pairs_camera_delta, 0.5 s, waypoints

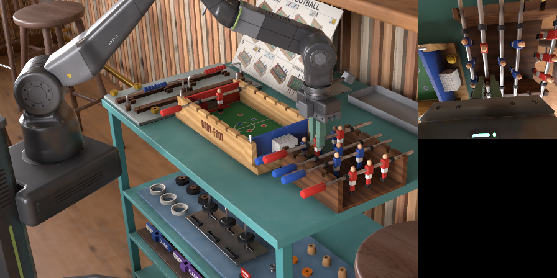R 263 3 1683, 7 89 46, 51 37 -78, 12. Base. Camera 897, -7 -88 -46

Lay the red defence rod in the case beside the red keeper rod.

position x=-19 y=-60 z=-8 rotation rx=+0.0 ry=+0.0 rz=-0.1 grip=-5 | base forward=+0 left=+0 turn_left=+0.0
